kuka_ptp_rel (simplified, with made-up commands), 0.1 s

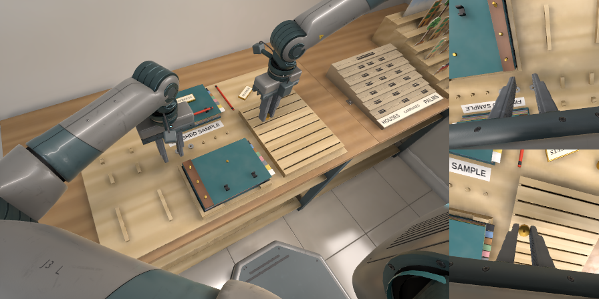R joints 98 21 -122 104 -90 60 -104, 561 -83 99, 0 0 -100, 8 -100 0, 23. L joints 70 45 -83 109 75 -88 63, 558 237 95, -1 0 -100, 1 100 0, 34. Torso joints 790. Base. Camera 190 310 695, 45 -30 -84, -47 -88 6

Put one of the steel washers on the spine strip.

R: GRIP(0.0)
L: PTP_REL {A1 -0.71, A2 -0.57, A3 -0.15, A4 -2.00, A5 -0.57, A6 0.93, A7 -1.29}
